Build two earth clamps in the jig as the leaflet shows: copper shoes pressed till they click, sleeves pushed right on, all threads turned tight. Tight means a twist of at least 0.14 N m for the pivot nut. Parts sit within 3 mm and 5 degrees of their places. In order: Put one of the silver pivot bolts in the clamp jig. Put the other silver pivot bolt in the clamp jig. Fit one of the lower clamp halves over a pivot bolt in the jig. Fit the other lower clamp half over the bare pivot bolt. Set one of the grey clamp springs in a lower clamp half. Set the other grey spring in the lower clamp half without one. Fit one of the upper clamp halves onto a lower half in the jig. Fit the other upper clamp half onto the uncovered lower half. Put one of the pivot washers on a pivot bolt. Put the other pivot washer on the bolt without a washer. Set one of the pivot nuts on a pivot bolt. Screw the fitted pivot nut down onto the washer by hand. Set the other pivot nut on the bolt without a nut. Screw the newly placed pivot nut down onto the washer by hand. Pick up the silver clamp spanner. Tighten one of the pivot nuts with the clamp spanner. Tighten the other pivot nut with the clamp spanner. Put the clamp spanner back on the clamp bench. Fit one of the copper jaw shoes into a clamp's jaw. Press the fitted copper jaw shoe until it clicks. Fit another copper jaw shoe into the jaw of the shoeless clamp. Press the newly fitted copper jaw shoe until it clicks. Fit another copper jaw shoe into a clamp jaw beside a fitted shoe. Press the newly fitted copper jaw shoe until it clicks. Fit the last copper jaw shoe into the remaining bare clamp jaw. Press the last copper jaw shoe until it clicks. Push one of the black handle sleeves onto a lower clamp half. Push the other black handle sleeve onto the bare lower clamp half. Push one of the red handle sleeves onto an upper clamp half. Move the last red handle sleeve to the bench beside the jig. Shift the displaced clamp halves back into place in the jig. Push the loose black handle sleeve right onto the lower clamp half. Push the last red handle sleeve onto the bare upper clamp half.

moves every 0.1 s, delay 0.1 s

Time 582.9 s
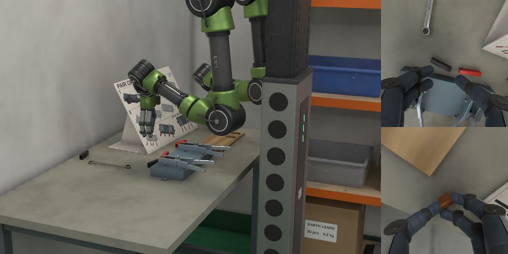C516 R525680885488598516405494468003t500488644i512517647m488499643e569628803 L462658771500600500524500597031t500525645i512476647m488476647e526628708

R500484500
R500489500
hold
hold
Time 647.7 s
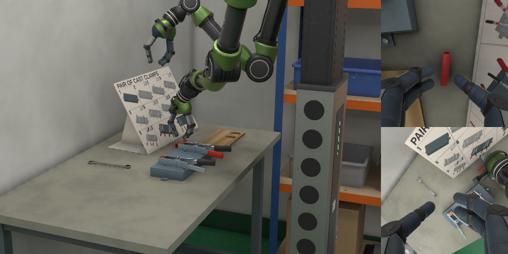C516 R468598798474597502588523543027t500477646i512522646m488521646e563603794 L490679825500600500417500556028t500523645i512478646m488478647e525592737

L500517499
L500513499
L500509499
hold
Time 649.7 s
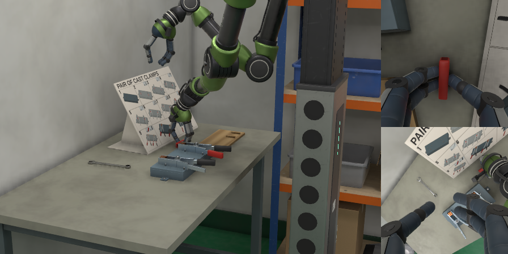C516 R468598798474597502588523543027t500477646i512522646m488521646e563603794 L490685825500600500417500556008t500512644i512486646m488487647e524590740

L501493499t500482491
L501488499
L501483499
L501482499
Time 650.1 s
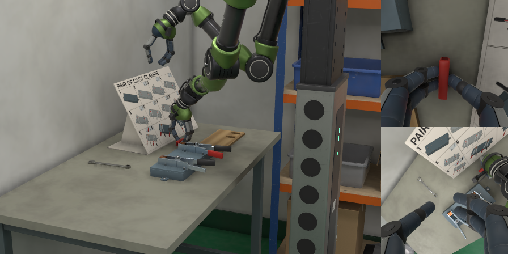C516 R468598798474597502588523543027t500477646i512522646m488521646e563603794 L490682825500600500417500556008t500512644i512486646m488487647e524592738

L500483499
L501489498
hold
hold
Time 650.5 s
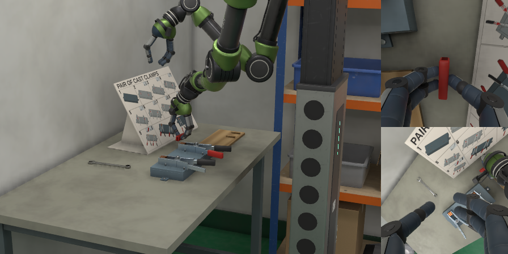C516 R468598798474597502588523543027t500477646i512522646m488521646e563603794 L490678825500600500417500556008t500512644i512486646m488487647e525593736

hold
hold
L501488494502493500500
L503476487503485501500
L506464476504473501500
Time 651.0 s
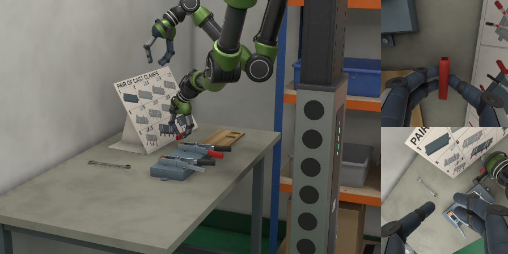C516 R468598798474597502588523543027t500477646i512522646m488521646e563603794 L490673822499600502412498547008t500512644i512486646m488487647e526595733

L508459468505464501500
L510467462507457499500
L510479459508454498500
L510491458509452498500
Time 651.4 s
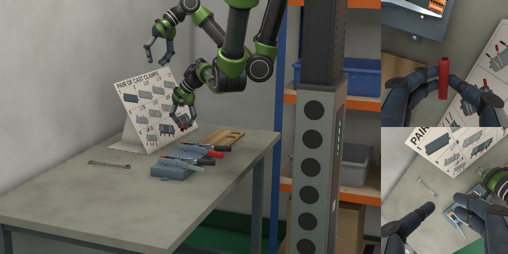C516 R468598798474597502588523543027t500477646i512522646m488521646e563603794 L493663810498599510400498500008t500512644i512486646m488487647e530600722

L510497458509452497500
L510499458510452496500
L511500458511453495500
L511501458512453495500
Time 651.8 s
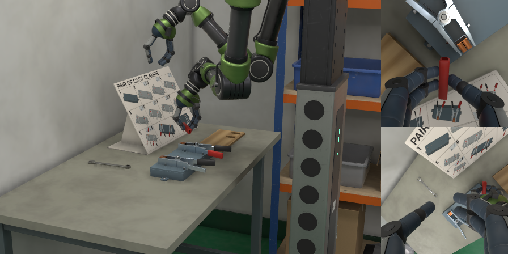C516 R468598798474597502588523543027t500477646i512522646m488521646e563603794 L496662798495598519412505452008t500512644i512486646m488487647e532603711

L511501458512453494500
L511502458513453492500
L511502458513453491500
L511503459513454490500
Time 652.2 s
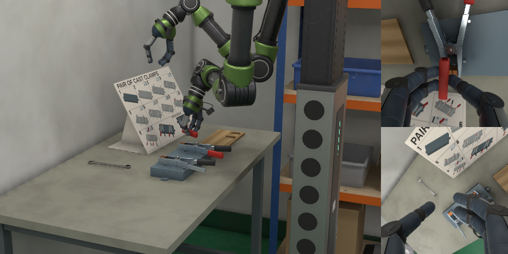C516 R468598798474597502588523543027t500477646i512522646m488521646e563603794 L500663782489594531458524412008t500512644i512486646m488487647e534605699

L511504459513454489500
L511504460512454488500t500483492
L512504460511454487500
L512502461509454486500
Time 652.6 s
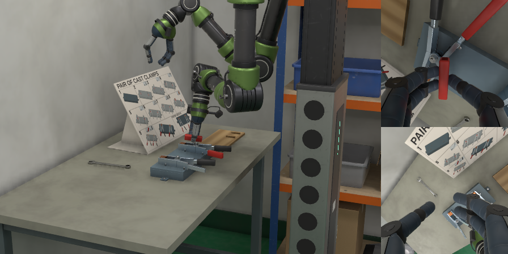C516 R468598798474597502588523543027t500477646i512522646m488521646e563603794 L503664769484592537512539409008t500512644i512486646m488487647e538605685

L512502461507454485500
L511501462505454485500
L511500462503454484500
L511499462501454484500
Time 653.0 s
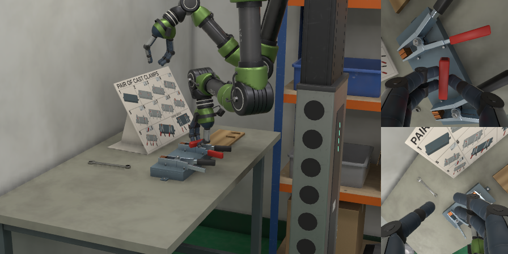C516 R468598798474597502588523543027t500477646i512522646m488521646e563603794 L506665756481593532564536432008t500512644i512486646m488487647e544604674

L511499462499453484500
L511498463497453484500
L511498463495453485500
L511497463495453486500
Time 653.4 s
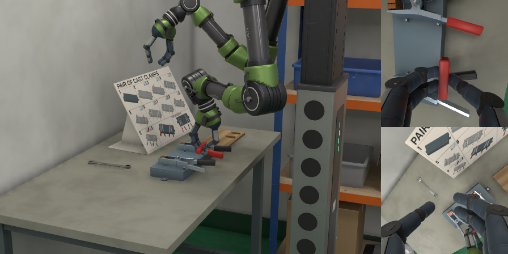C516 R468598798474597502588523543027t500477646i512522646m488521646e563603794 L509664744484597521593522471008t500512644i512486646m488487647e552601668

L511497463494453488500
L511497463494452490500
L510498463493452491500
L510501463494452493500
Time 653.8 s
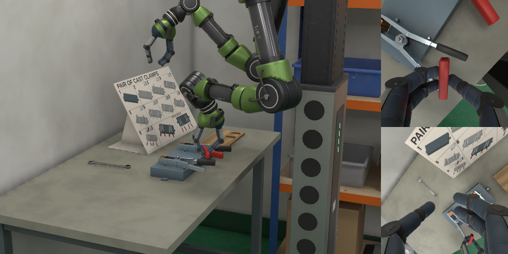C516 R468598798474597502588523543027t500477646i512522646m488521646e563603794 L512664731490599506596509525008t500512644i512486646m488487647e563598664

L510506464494454495500
L510518468495460497500
L508529474496468498500
L505533483497479499500t500483493i500516493
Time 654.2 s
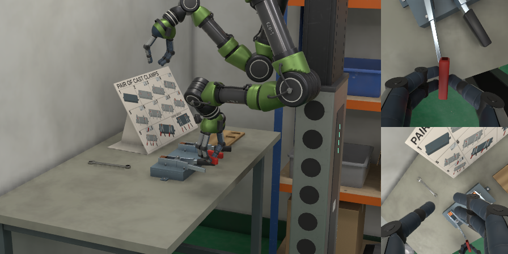C516 R468598798474597502588523543027t500477646i512522646m488521646e563603794 L515669720495600496574507567008t500512644i512486646m488487647e575593664

L503529491
L502518497
L501510499
hold
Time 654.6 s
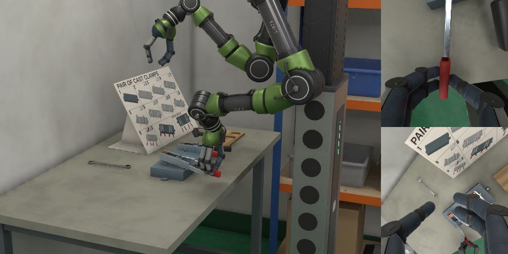C516 R468598798474597502588523543027t500477646i512522646m488521646e563603794 L516676718496600494567508574008t500513645i512487645m488488647e577593666

L500501500500500500500
hold
hold
L500500501500499498500
L500500501500498496500
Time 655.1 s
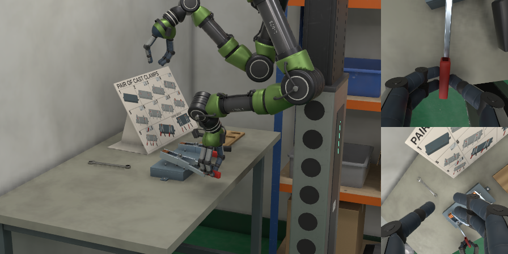C516 R468598798474597502588523543027t500477646i512522646m488521646e563603794 L516676718496600494567507574008t500513645i512487645m488488647e577593666

L500500502499498494500
L500500502499498494500
L500500502499498495500
hold
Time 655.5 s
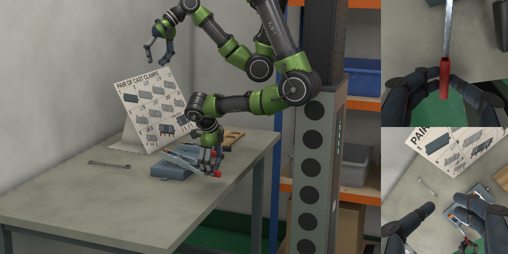C516 R468598798474597502588523543027t500477646i512522646m488521646e563603794 L516676718503600493565504576008t500513645i512487645m488488647e575595668

L500501501t500482492i500514495
hold
L499500502
L498500502
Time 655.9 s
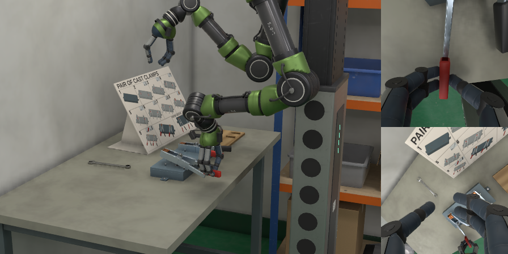C516 R468598798474597502588523543027t500477646i512522646m488521646e563603794 L516676719504600493565503576008t500513645i512487645m488488647e574595669

L497500503
L497500503
hold
L499500501
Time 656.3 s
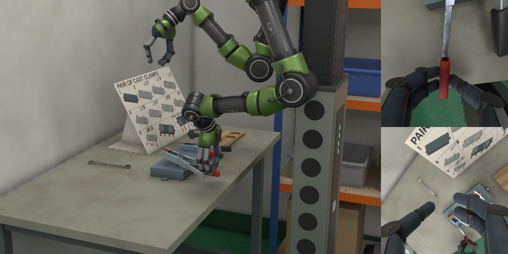C516 R468598798474597502588523543027t500477646i512522646m488521646e563603794 L515676720504600493565503576008t500513645i512487645m488488647e573596669

L500501500
hold
hold
hold
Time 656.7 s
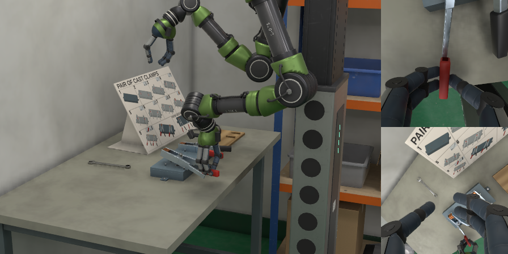C516 R468598798474597502588523543027t500477646i512522646m488521646e563603794 L514676720504600493565503576008t500513645i512487645m488488647e573596669

L503500498
L505500497
L506500496
L506500496
L505500497
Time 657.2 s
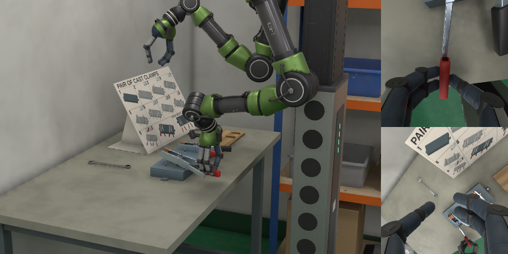C516 R468598798474597502588523543027t500477646i512522646m488521646e563603794 L516676719504600493565503576008t500513645i512487645m488488647e574595669

hold
L502501499
hold
hold
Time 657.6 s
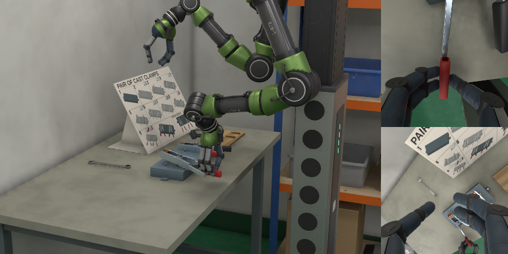C516 R468598798474597502588523543027t500477646i512522646m488521646e563603794 L516676718504600493565503576008t500513645i512487645m488488647e575594668

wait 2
L500501500500501500500
L499501500501502500500
L499502500501502499500
L499502500501502499500
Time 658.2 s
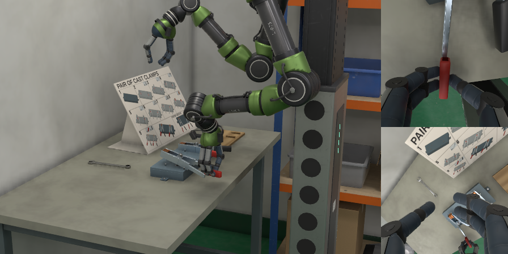C516 R468598798474597502588523543027t500477646i512522646m488521646e563603794 L516677718504600493566503575008t500513645i512487645m488488647e575595669

L498501500
L498501501
L498500501
L498500502
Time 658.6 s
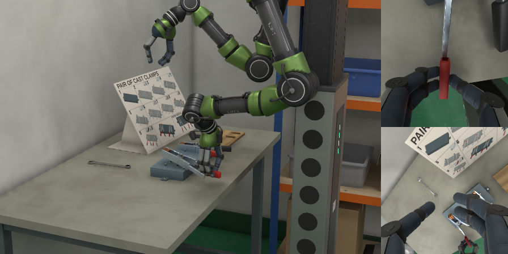C516 R468598798474597502588523543027t500477646i512522646m488521646e563603794 L516677718504600494567502574008t500513645i512487646m488488646e574595670

L497500502
L497500503i500514494m500518491
hold
hold
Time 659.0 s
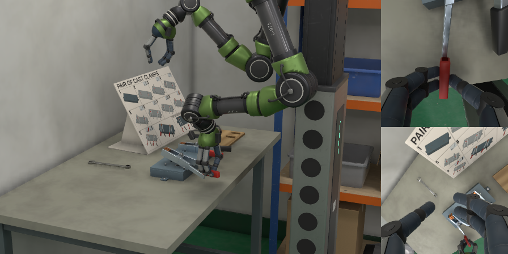C516 R468598798474597502588523543027t500477646i512522646m488521646e563603794 L515677719504600494567502574008t500513645i512487645m488488646e573596670

L500501501
hold
hold
L500500500
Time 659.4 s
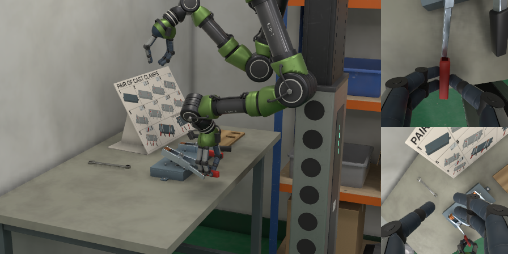C516 R468598798474597502588523543027t500477646i512522646m488521646e563603794 L514677719504600494567502574008t500513645i512487645m488488646e573596670

L498500501
L496500503
L491501508500501500500
L485501513
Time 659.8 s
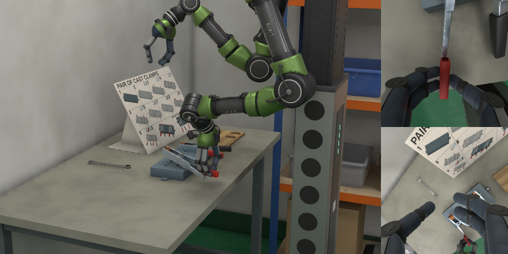C516 R468598798474597502588523543027t500477646i512522646m488521646e563603794 L513677721504600494567502574008t500513645i512487645m488488646e571597671

L479501517
L477501519501501501500
L478501518
L481502515
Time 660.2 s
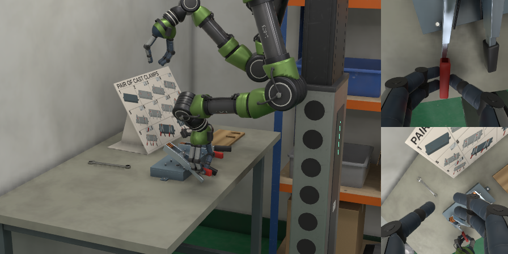C516 R468598797474597502588523543027t500477646i512522646m488521646e563603794 L506677727503600494568502573008t500513645i512487645m488489646e564600673

L488502510
L493501506
hold
hold
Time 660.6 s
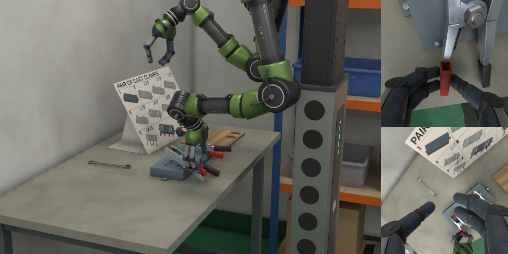C516 R468598797474597502587523543027t500477646i512522646m488521646e563603794 L504677728504600494568502573008t500513645i512487645m488489646e561601675

hold
hold
L497501502
L499501501
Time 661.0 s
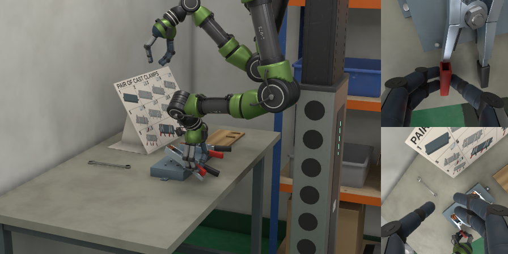C516 R468598797474597502588523543027t500477646i512522646m488521646e563603794 L504677728504600494568502573008t500513645i512487645m488489646e561601675

L500500500
L500499500
L500498500
L501498500
